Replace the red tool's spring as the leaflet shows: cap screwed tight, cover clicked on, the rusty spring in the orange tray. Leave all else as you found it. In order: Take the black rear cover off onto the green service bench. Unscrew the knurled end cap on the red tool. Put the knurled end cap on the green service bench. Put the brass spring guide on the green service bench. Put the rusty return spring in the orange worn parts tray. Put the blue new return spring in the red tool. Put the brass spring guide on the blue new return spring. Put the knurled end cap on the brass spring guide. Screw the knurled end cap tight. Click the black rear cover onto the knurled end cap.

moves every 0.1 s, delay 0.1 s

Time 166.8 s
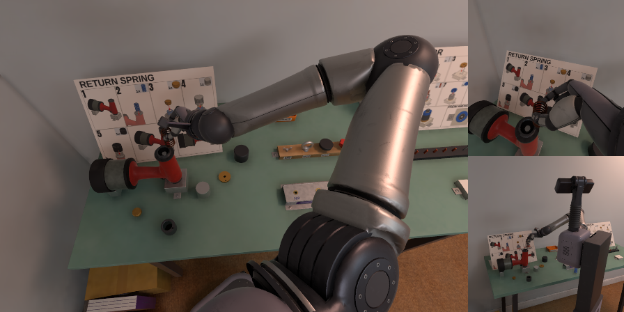C557 R461616346432573496494500600013t513521604i513556605m506538553r492535547e560554321 E463557

R551509538500515501500e543535479
R551512539501516501500
R551515539501517501500
R551516538501519501500
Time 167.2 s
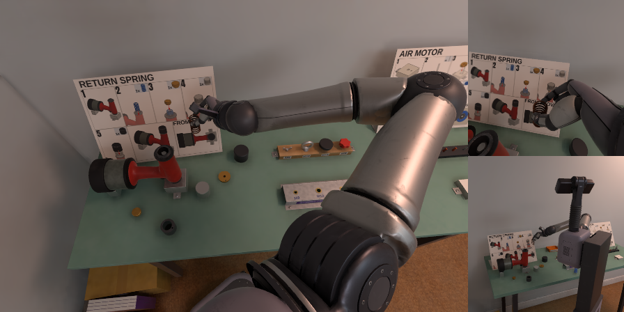C557 R478619360431572508512500599013t513521604i513556605m506538553r492535547e573564315 E463557

R550518537501521502500
R550519538501522502500
R550521538501522502500
R549523538501521501500
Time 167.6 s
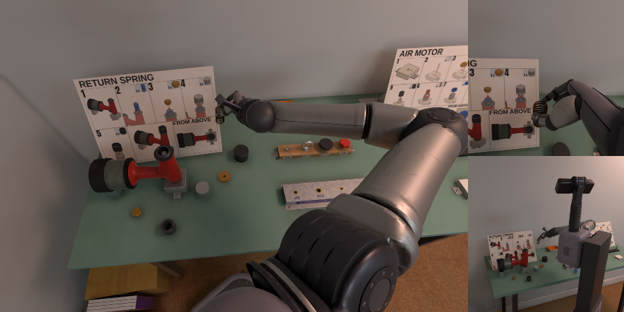C557 R495624373433570525534499594013t513521604i513556605m506538553r492535547e581576308 E463557

R549523537502520501500
R549524537502520501500
R548524537502519501500
R548525537501519501500
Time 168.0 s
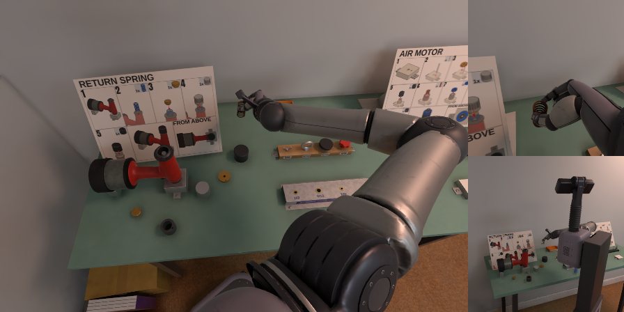C557 R512632386439568541555499584013t513521604i513556605m506538553r492535547e583579306 E463557

R547524537501519501500
R548524538501519501500
R547525537502519501500
R547525538502519501500
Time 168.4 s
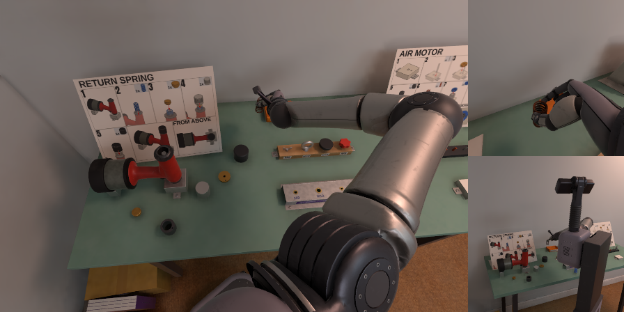C557 R528641399448567553571499570013t513521604i513556605m506538553r492535547e577572312 E463557

R546525537502518502500
R544524536501518502500
R541523532501517501500
R529522523501513501500
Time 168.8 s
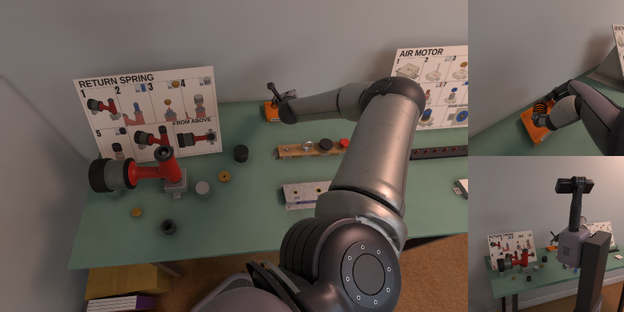C557 R544649411459565564584500554013t513521604i513556605m506538553r492535547e566571320 E463557

R518521514
R508515505
R503508501
hold
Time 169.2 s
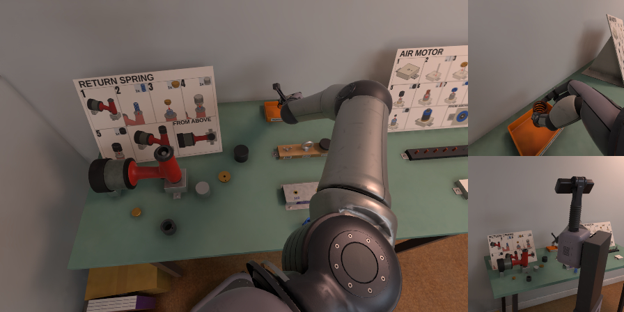C557 R551656416464564568588500547013t513521604i513556605m506538553r492535547e558576325 E463557

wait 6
R500498499
Rt502513497r500501500
R500498499
hold
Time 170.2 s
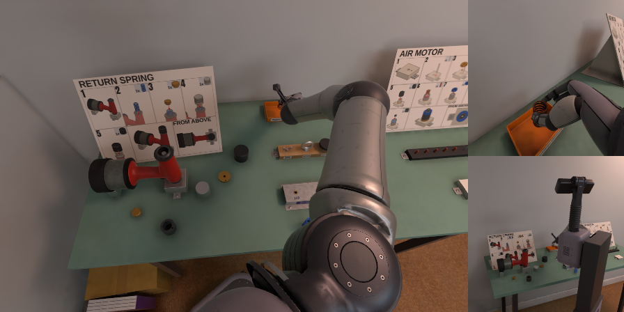C557 R551656416464564568588500547013t513521604i513556605m506538553r492536547e558576325 E463557

hold
R499507499
R499516499500501500500
R499522499
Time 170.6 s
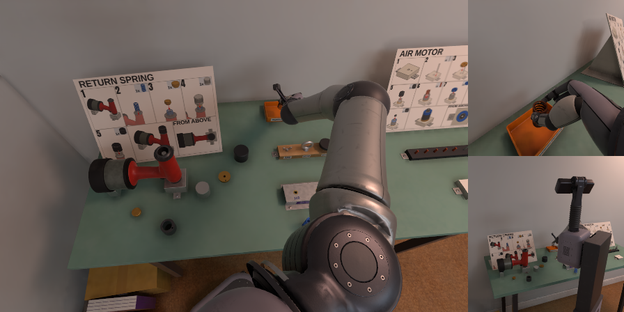C557 R551657416464564568588500547013t514521604i513556605m506538553r492536547e558577325 E463557

R499522500
R499519499
R500515499
R500510498
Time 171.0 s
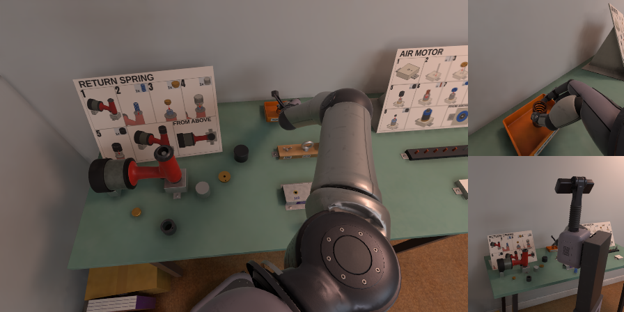C557 R551664417465564568589500546013t514521604i513556605m506538553r492536547e553582326 E463557

Rt500510498i501489497
Rt500504499i500496499
Rt500499500i500501500
Rt500498500i500502500
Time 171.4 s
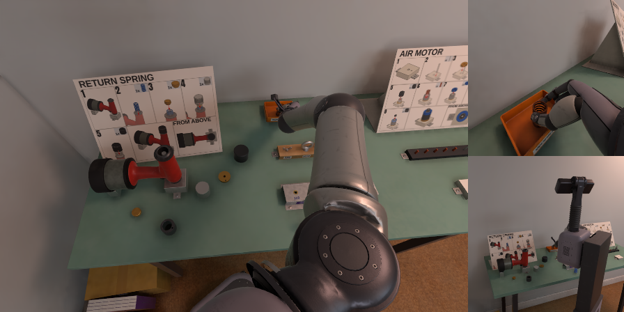C557 R551667416465564568589500546015t514520604i513556605m506538553r492536547e552584327 E463557

Rt500497500i500503500
Rt500496500i500504500
Rt499491500i500510500m500499504r500499504
Rt499493500m500500505
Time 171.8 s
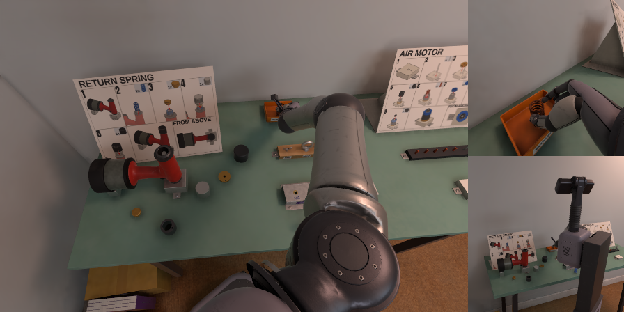C557 R551667416465564568589500546020t514516604i513560605m506538553r492536547e551584326 E463557

Rm500500505r500499504
Rm500500505r500499504
Ri500501500r500499504
Rm500499503
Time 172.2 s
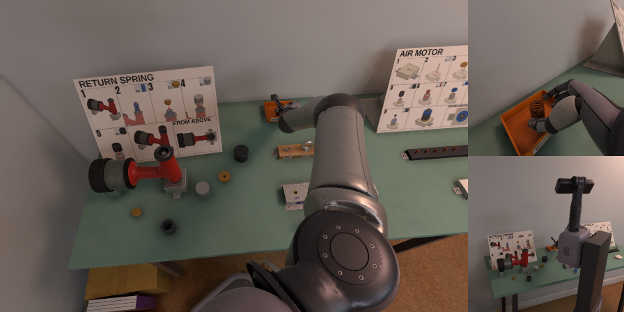C557 R551667416465564568589500546030t513510604i513568605m506537560r492535553e551584327 E463557

Rr500499502
hold
Rm500500501
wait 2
R502489495t500499500i500502500
R505480490t500497500i500503500
R507471486
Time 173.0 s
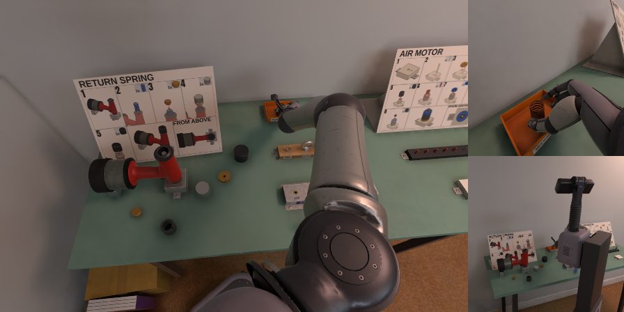C557 R551666416465565568589500546030t513510604i513569605m506537562r492534555e552584326 E463557

R509470482
R511471476499499500500i500501500
R514475470499498499500
R517479462499496499500
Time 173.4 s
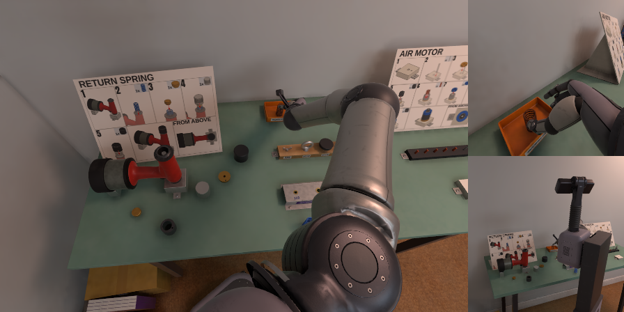C557 R554657411465565568589500546034t513507604i513571605m506537562r492534555e563575322 E463557

R516485456498495500500e570526437
R514489450498495500500e567544422
R514489443498495500500e556547414
R516489436499495499500
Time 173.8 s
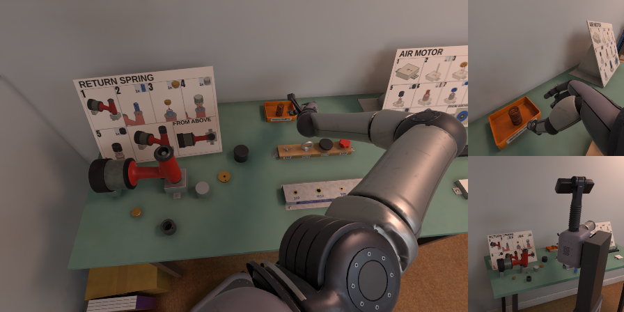C557 R559652398463567564587501550034t513507604i513571605m506537562r492534555e584580305 E463557

R516490432500496498500
R513494429500496498500
R509498428499495498500
R506501428498493497500
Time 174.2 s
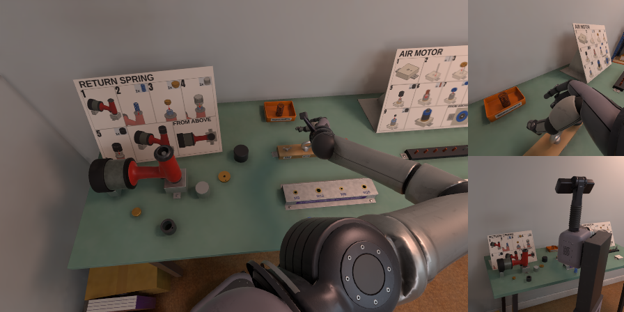C557 R563650376460568562584500554034t513507604i513571605m506537562r492534555e595590278 E463557

R504503428497492497500
R502504429497492497500e504475444
R501505429497492498500e501466453
R499506429497492498500e499460459
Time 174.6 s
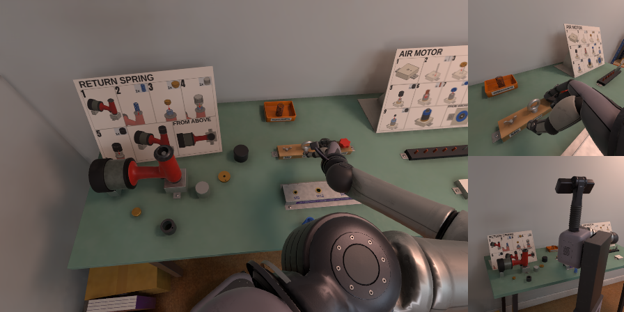C557 R565651352458571556580499560034t513507604i513571605m506537562r492534555e598586257 E463557

R498507429497493498500e496461463
R497508428497493498500e493463469
R497509428498493498500e493462477
R496509430498493498500e494463488
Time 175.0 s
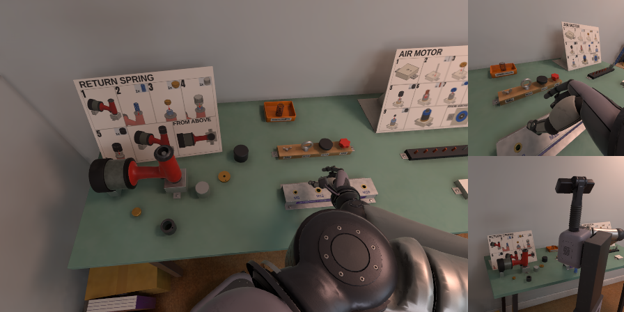C557 R564654329455574551575499567034t513507604i513571605m506537562r492534555e597573244 E463557

R496508435498494498500e496467501
R496506443498495499500e499471511
R497505456498496499500e501480516
R497503470e502488516
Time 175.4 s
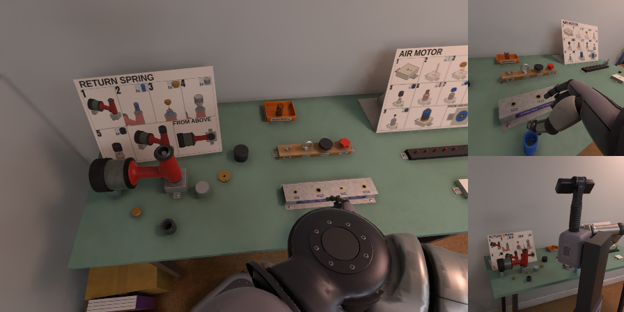C557 R563656307454576546570499571034t513507604i513571605m506537562r492534555e596562242 E463557

R498502484499498500500
hold
R499500498500499500500
hold
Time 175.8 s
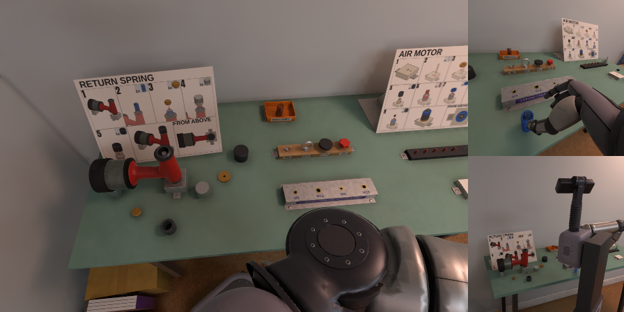C557 R563658299453576544568500573034t513507604i513571605m506537562r492534555e596559246 E463557

hold
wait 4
R498500501
R498501501
hold
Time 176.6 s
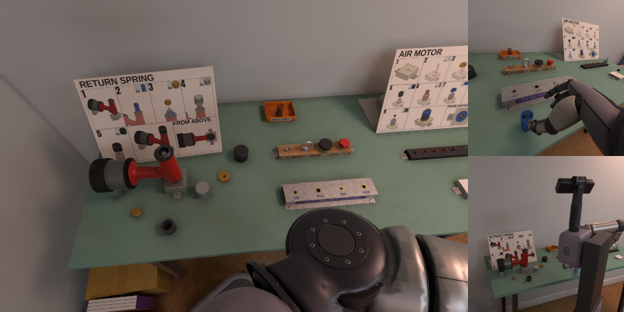C557 R563658299453576544568500573034t513507604i513571605m506537562r492534555e596559246 E463557

hold
hold
R494509502t500503500i500497500e505510513
R489518504t500504500i500496500e508522524
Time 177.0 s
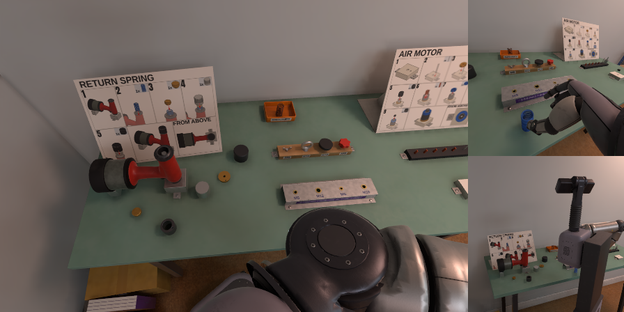C557 R563658299453576544568500573034t513507604i513571605m506537562r492534555e596560246 E463557

R487523506499500500500t500509500i500491500m500500498r500500498e509527534
R488522507t500501500i500499500m499500500r500501500e506528533
R488519508499501500500t500505500i500495500m500500499e505523526
R489516508499502500500t500502500m500500501r500500501
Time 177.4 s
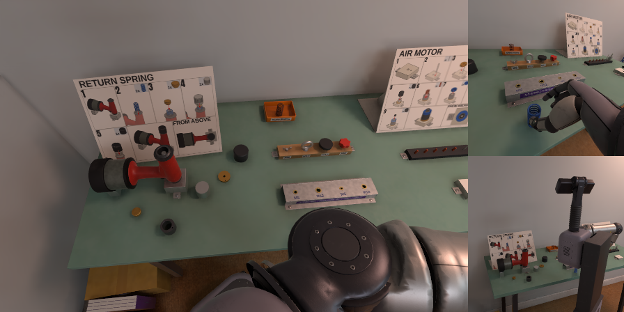C557 R559665300452577543568501573026t513513604i513566605m505536562r492534555e599567255 E463557

R492511506499501500500t500504500i500495500
Rt500504500i500495500
R498502501500499500500t500504500i500495500
Rt500504500i500495500
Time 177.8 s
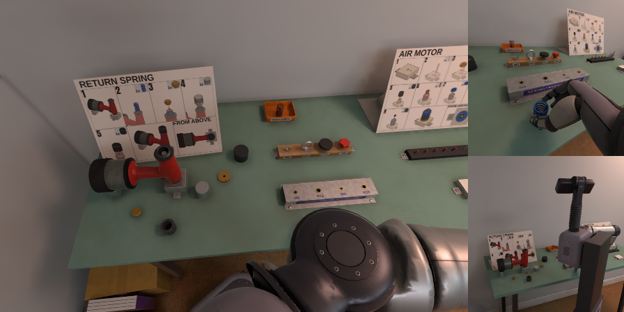C557 R557669302453577543569501573019t513517604i513560605m505536562r492534555e599573259 E463557

R499499500501499499500t500504500i500495500
R498499500501499499500t500504500i500495500
Rt500501500i500498500
Rt500506499i501494498m500500499r500500499
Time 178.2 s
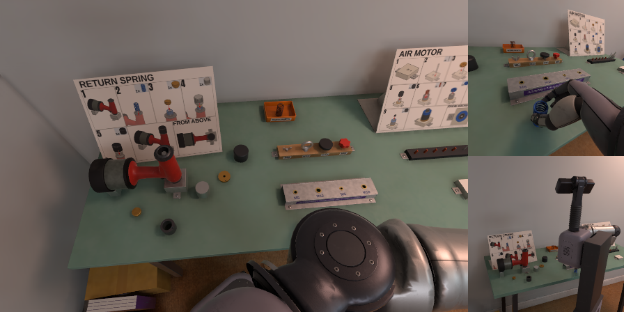C557 R557669302453577544568500573014t513519605i513556606m505536562r492534555e599573259 E463557

Rt500511497i501489496m500500497r500500497
Rt501514496i502486495
Ri502487496m500500497
Rt501515496m500500497r500500498
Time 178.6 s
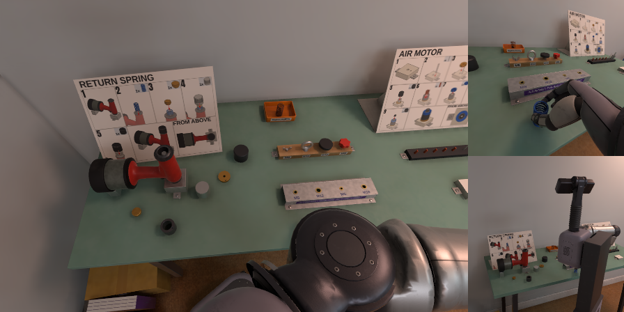C557 R557669302453577544568500574013t513520604i513555605m506537560r492534553e599573259 E463557

R499494500r500500498
R499484501i502487496m500500497r500500498
R501476505500498500500
R502472513500496500500m500500497r500500498
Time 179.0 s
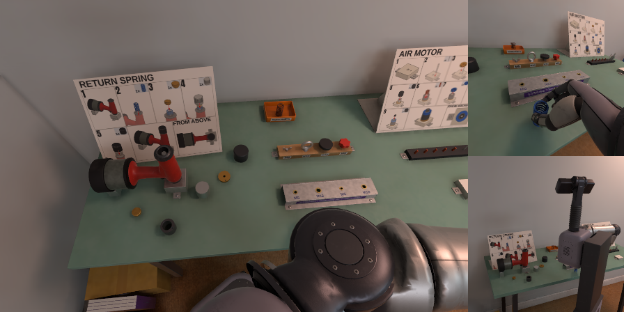C557 R557666302453577543568500574013t513521604i513555605m506537556r492534550e599572259 E463557

R505473526500493500500
R507476541501489500500
R503478552501486501500m500501499r500501498
R494478558501485501500
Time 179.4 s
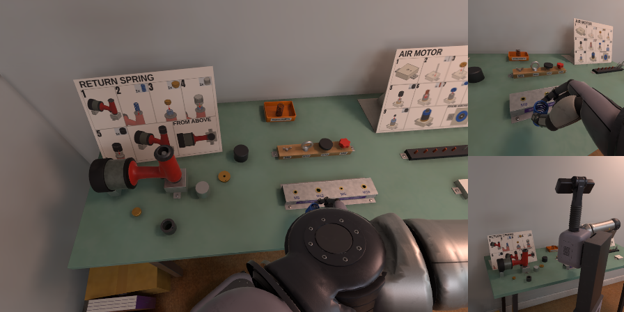C557 R559658312449576539561500579013t513521604i514555605m506537554r492534549e598561261 E463557

R480478557501487501500
R467478553501490501500
R457479548501493500500m500500499r500501500
R450480543500495500500
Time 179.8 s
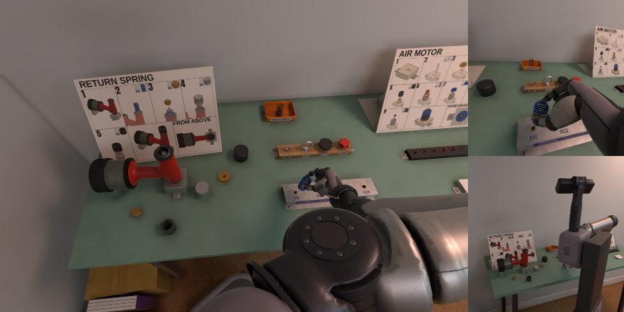C557 R553651330443575532549500587013t513521604i514555605m506538553r492535547e597557267 E463557

R445480539500496500500
R443481536500497501500
R442481532501497501500
R441481530
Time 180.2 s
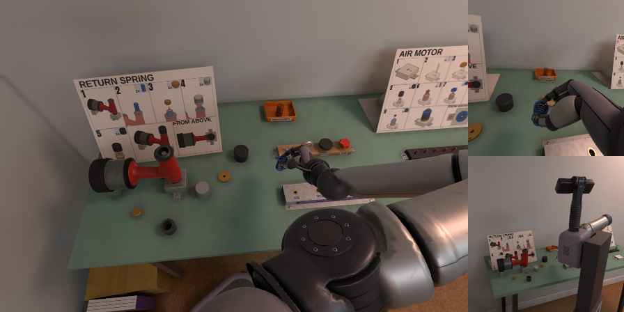C557 R536644343441575529545500589013t513521604i514555605m506538552r492536547e595558280 E463557

R440481526501498500500t502514496i501487496
R438480523500497500500
R437478518500497501500
R436477513500497501500
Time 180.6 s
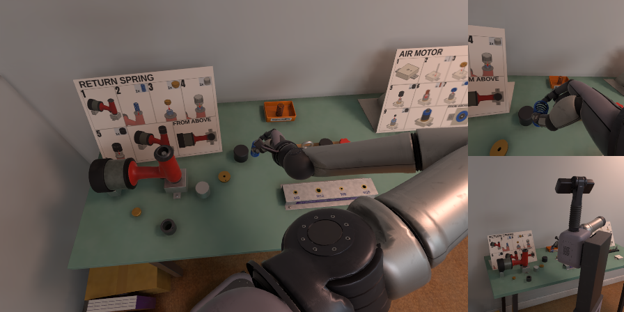C557 R516638352440575528542500591013t513521604i513555605m506538552r492536547e592565292 E463557

R436476507500496501500
R436475501501496501500
R437474495501496501500
R438473489501496500500
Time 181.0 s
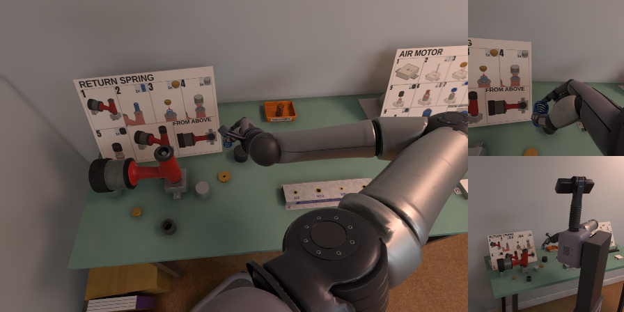C557 R496630354438574526538500592013t514521604i513555605m506538552r492536547e585574304 E463557

R439472483500495500500e461525533
R440472479500495500500e457523532
R441473476500495501500e452522530
R442472476500496501500e447521528
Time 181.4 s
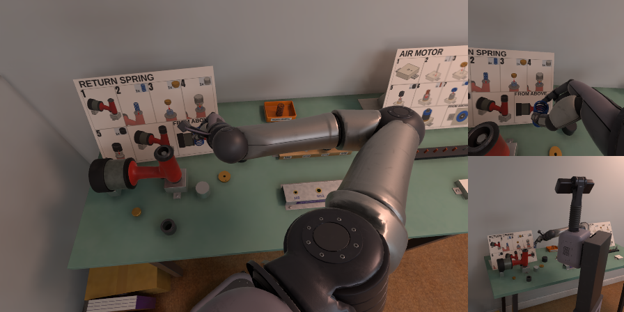C557 R476621349436574523533500594013t514521604i513555605m506538552r492536547e572582316 E463557

R446475476500496501500e445516524
R452480479500496501500
R463490484
R477503489
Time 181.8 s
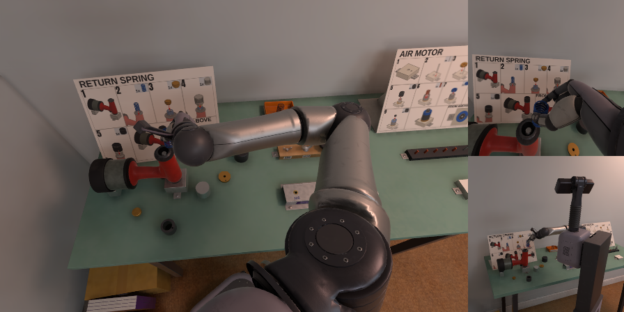C557 R459614342435573520529501596013t514521604i513555605m506538552r492536547e556588324 E463557

R489510494
hold
hold
hold
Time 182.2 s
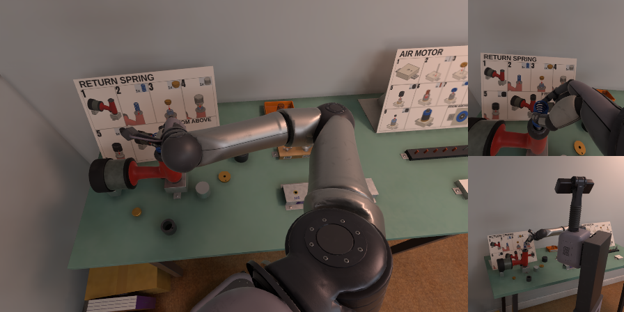C557 R455616340434573519528501596013t514521604i513555605m506538552r492536547e549590326 E463557

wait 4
Rt500514497i502486496
hold
R500499498
hold
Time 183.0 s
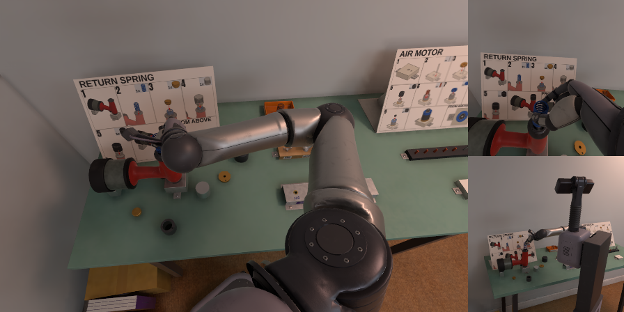C557 R454617340434573519528501596013t513521604i513555605m506538552r492536547e549590326 E463557

hold
hold
R499501499500500496500
R498503500499500493500
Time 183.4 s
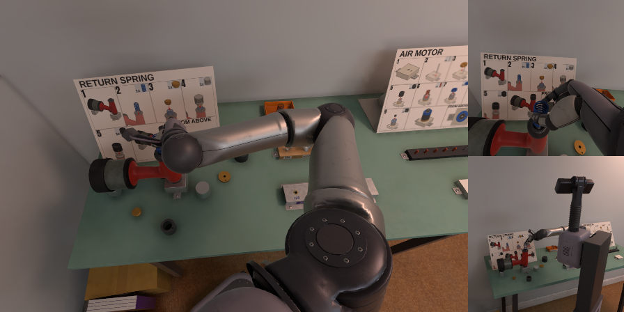C557 R455616340434573519528500596013t513521604i512555605m506538552r492536547e550590326 E463557

R498504502494500495500
R499504504489500499500
R501504506485500503500
R502504506484500505500
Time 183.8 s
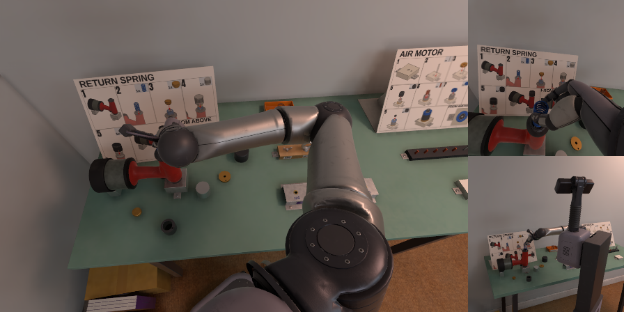C557 R455618341438577513529506596013t513521604i512555605m506538552r492536547e548590327 E463557

R502504504488500504500
R500503503
R500503502
R500502502
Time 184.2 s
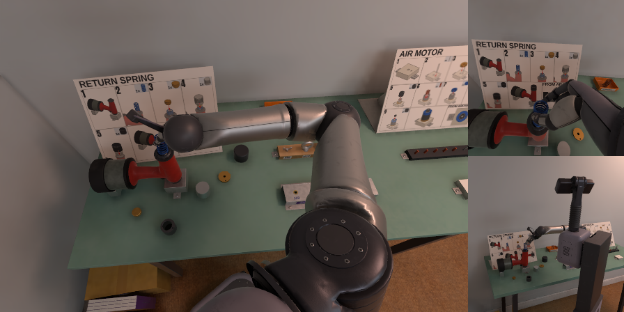C557 R455619343434575504528520594013t513521604i513555605m506538552r492536547e551589326 E463557

R501502502
R501501502
R500501500504500498500
R499501497507500497500e495506500
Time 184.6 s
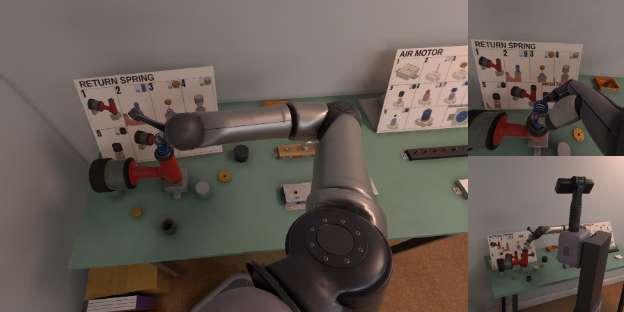C557 R455620344434575504528520594013t515521604i513555605m506538552r492536547e552589326 E463557

R498501494510500496500t497514496
R497500493512500497500
R497500492512500497500
R497500492512500497500
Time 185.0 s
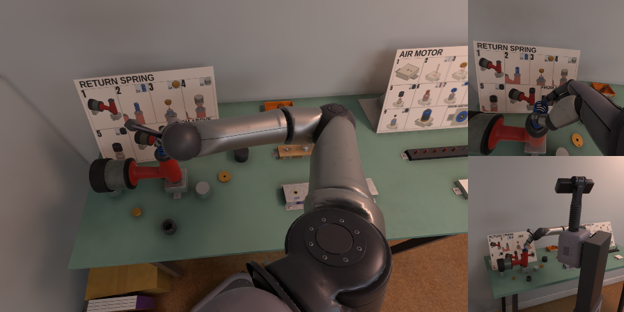C557 R455620342437577512528509595013t513520604i513555605m506538552r492536547e550591326 E463557

R498501494
R498502495
R499502497502500499500
R499502498
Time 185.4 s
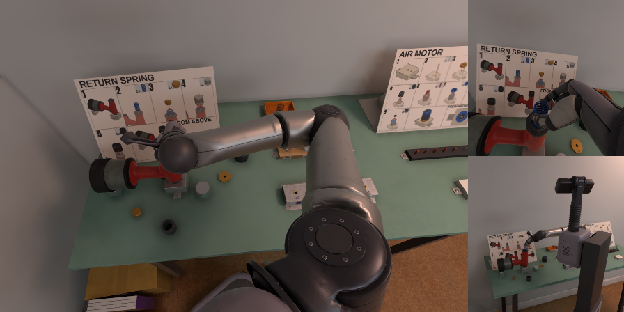C557 R454621341439577518529500596013t512521604i513555605m506538552r492536547e548592326 E463557

hold
hold
R500500499
hold
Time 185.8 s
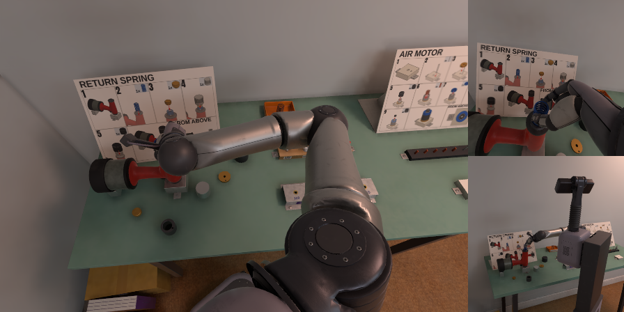C557 R454621341439577519528499596013t512521604i513555605m506538552r492536547e547592326 E463557

hold
R500504499t502514496
R499509499
R499513499
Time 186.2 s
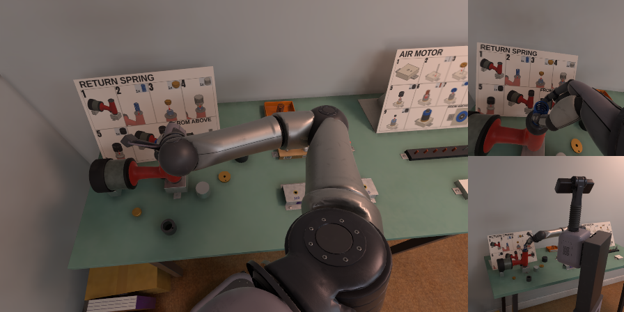C557 R454622341439577519529499596013t512521604i513555605m506538552r492536547e547592326 E463557

R499514499
R499514499
R500513499
R500509499
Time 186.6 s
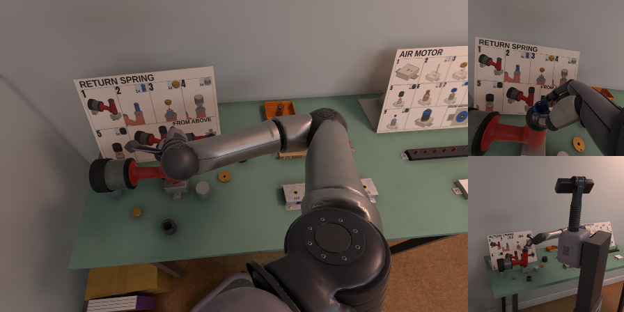C557 R454627341440577519528499596013t512521604i513555605m506538552r492536547e547594326 E463557

Rt501511498i502490498
Rt500504499i500496499
Rt500499500i500501500
Rt500498500i500502500
